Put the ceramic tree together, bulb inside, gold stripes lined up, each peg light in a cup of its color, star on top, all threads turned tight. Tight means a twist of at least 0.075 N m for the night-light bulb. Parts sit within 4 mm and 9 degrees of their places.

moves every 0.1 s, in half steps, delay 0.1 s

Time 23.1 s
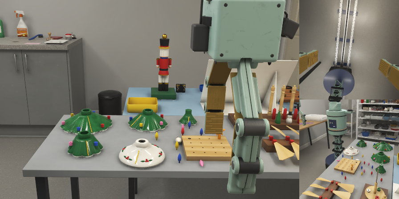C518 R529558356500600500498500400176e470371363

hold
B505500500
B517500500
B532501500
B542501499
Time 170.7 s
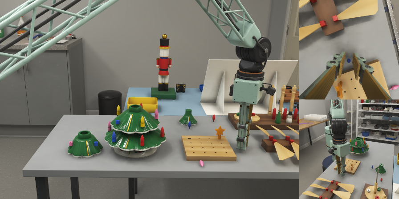C518 R587619501500600500451500413025e504467451

hold
hold
hold
hold
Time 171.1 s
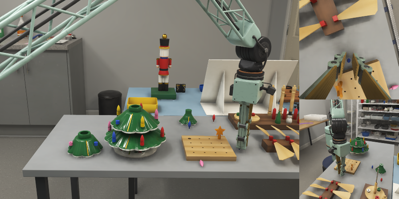C518 R587619501500600500451500413015e504467451

hold
hold
hold
R497476501
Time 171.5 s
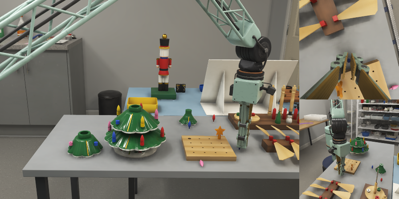C518 R587619501500600500451500413010e504467451

R491450501500504500500
R469422496500512500500
R447412492500518500500
R425412489499526502500
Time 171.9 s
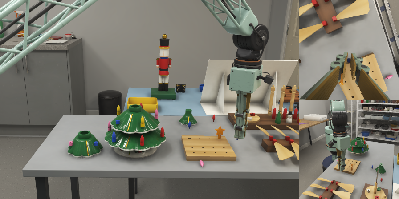C518 R582607500501600501446501416010e499459449

R409426490499532504500
R399442490498534506500
R390450489498538506500
R387460487498540506500
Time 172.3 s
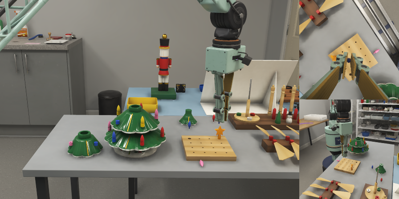C518 R562591498502600501427503432010e482439444

R385466486498540506500
R385472486498540506500
R382476487498540506500
R383480486500540506500
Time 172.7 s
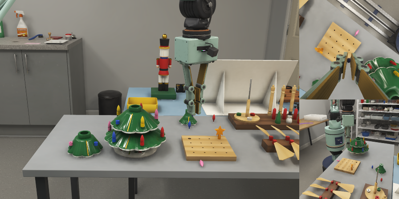C518 R537584495503600501410503458010e465425440

R383484486500542506500
R381486485500542506500
R380486487498542506500
R380486487498542506500
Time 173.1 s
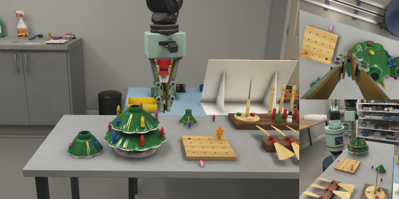C518 R511580491503600501401503489010e448414435

R384488488500540506500
R393490487500536506500
R404490487500534506500
R420492490500528506500
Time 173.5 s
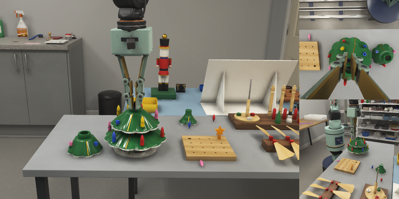C518 R486578489503600501402503518010e432406430

R438494493500520506500
R460498497500514506500
R477498499498510506500
R491500501499504504500
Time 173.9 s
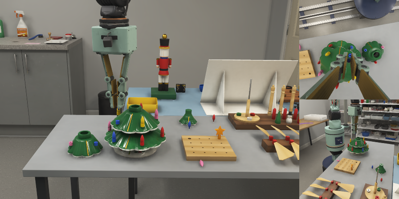C518 R474576487501600500405501532010e424403427

hold
hold
hold
R499518502
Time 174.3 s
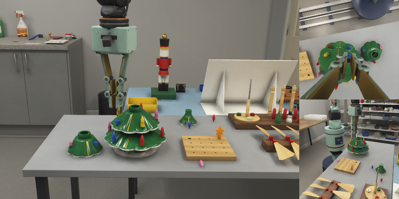C518 R474576487500600500406500533010e424403427

R501538503
R501548503
R499544502
R501534503
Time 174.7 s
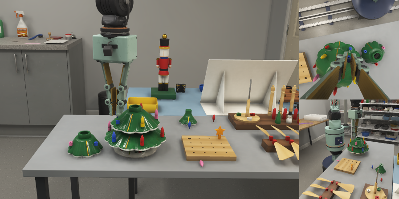C518 R474585488499600499406500533010e428406432

R500520500501500498512
R500508500
R500502500
hold
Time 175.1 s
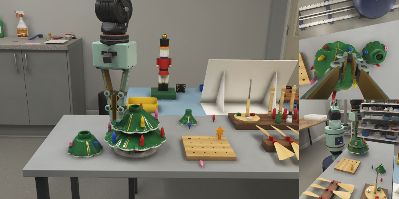C518 R474589488500600500406500533015e430407436

hold
hold
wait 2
R500478500
R495458502500496500540
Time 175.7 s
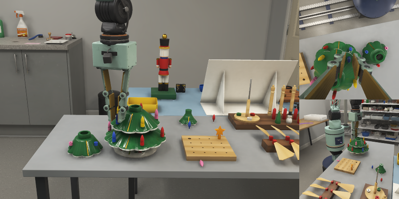C518 R474588488500600500406500533022e430407435

R465460512500478500540
R434480525499458502540
R413504530499444502500
R409524533499440502500
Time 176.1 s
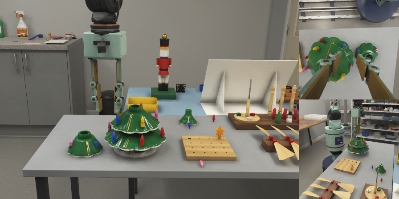C518 R464581491501600500401501512057e423404432

R416538531501446503500
R428540525501454503500
R448542518500466504500
R465540512502478505500
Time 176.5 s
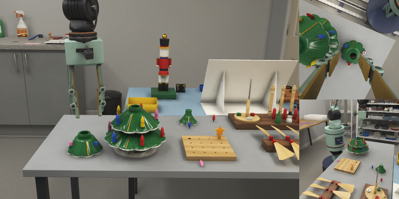C518 R447589498502600499404502473064e416405439

R483532506502488505500
R493520501
R499510502
hold
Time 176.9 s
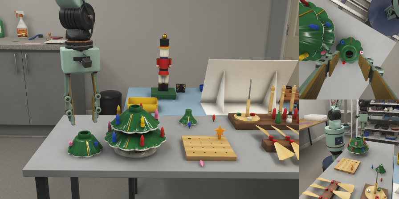C518 R444595499500600499406500465064e417408446

R498502499
hold
hold
hold
R500514500
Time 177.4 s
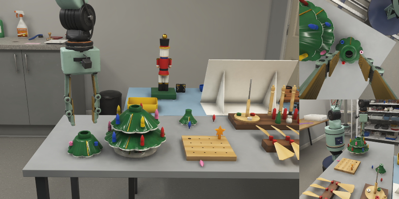C518 R444595499500600500406500466064e418408446

R500532500
R500546500
R500550500
R500542500
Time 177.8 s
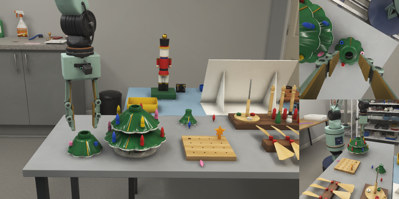C518 R443601499500600499406499466064e420412451

R500528500
R500512500
hold
hold
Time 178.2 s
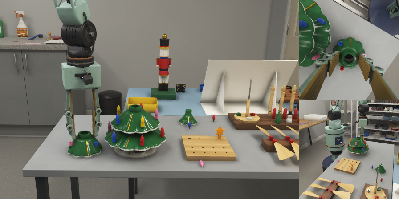C518 R444608499500600499406499466064e423415457

R500500500501500498460
R500500500501500498460
R498500499500500500460
R500500500500500500460
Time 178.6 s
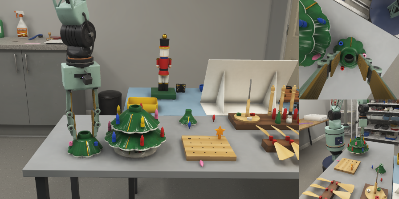C518 R444608499500600500406500466050e423415457

R500500500500500500490
R500500500500500500490
R500500500500500500490
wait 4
R500480500
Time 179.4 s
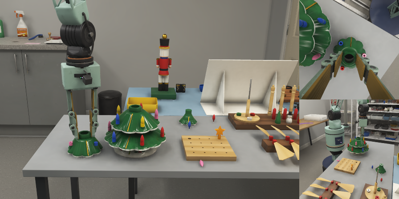C518 R444608499500600500406500466044e423415457

R500456500
R501424498
R502406501
R509394499499504502500
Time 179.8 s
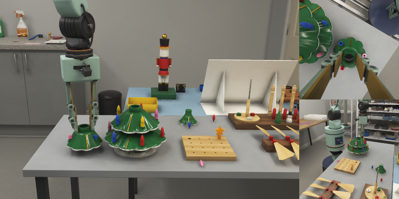C518 R444599499501600500406501466044e419410449

R521398502499508502500
R540402503499516502500
R558412506500522500500
R578430505498528499500
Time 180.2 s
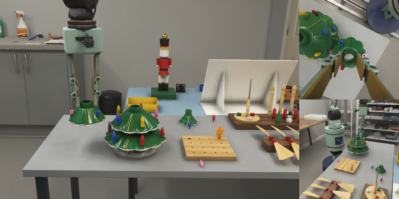C518 R448576499500600501404500472044e412402431

R590446506499534497500
R600462508499538497500
R603472507499540497500
R595484505500536496500
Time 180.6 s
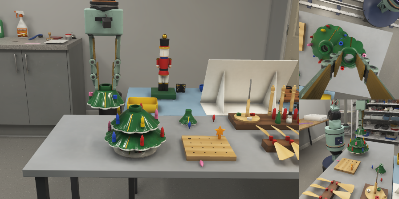C518 R467563500498600500400498496044e417401427

R580492504500530496500
R565500504500524496500
R552506506500520496500
R532508502500512496500
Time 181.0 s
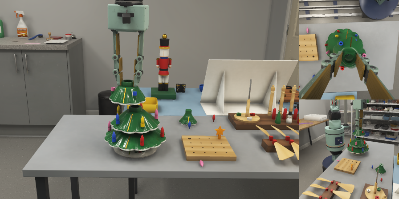C518 R484561501498600500402498520044e426404429

R514512501500506496500
R506508500
hold
hold
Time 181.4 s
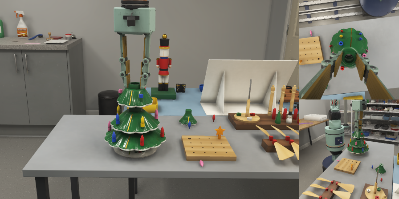C518 R489563502500600500403500526044e429405431

hold
R500512500
R500524500
R502528501
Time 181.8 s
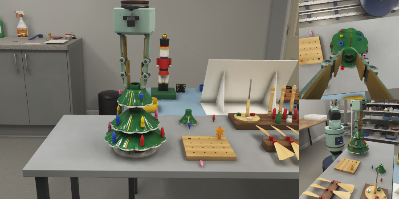C518 R489564501500600500403500526044e429406432

R500524500
R500520500
R500516500
R500508500
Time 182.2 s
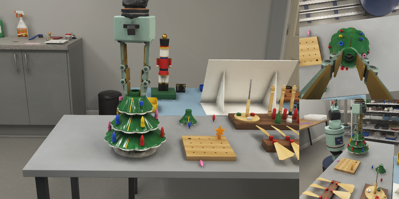C518 R489570502500600500403500526044e431407434

hold
hold
R500502500500500500514
hold
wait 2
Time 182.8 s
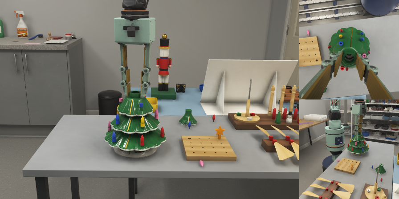C518 R489571502500600500403500526045e432408435

hold
hold
R500496500
R500478500
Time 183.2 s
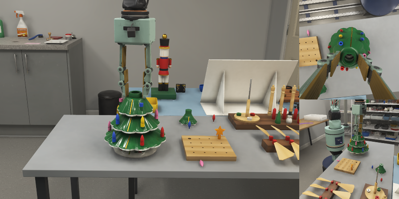C518 R489571502500600500403500526058e432408435

R505458504500500500467
R532458528
R563474553
R582500569
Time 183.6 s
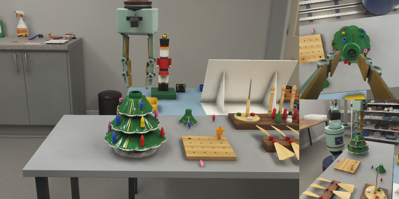C518 R494563506501600500403500526054e431407433

R587514573
R589526574
R589530574
R587534573
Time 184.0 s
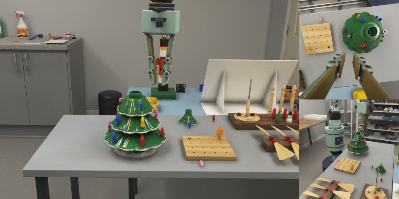C518 R513566521499600498403499526025e445417446

R585540573
R584552570
R579562566
R571574559
